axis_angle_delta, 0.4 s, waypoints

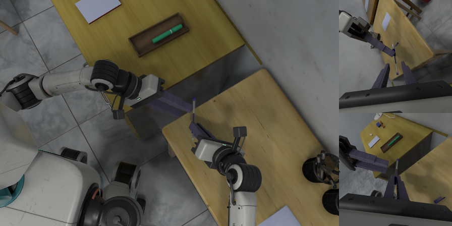R 324 -364 147, 49 47 -73, 9 -87 -49, 9. L 363 -312 160, -1 -79 -61, -23 60 -77, 42. Camera 141 -329 1022, 23 6 -97, 24 -97 0

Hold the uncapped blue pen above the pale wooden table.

right position: 0.0 0.0 -0.1; rotation: -0.29 0.84 -0.46 0.2; gripper: 0.0
left position: 0.0 -0.3 -0.3; rotation: -0.72 0.59 0.38 0.2
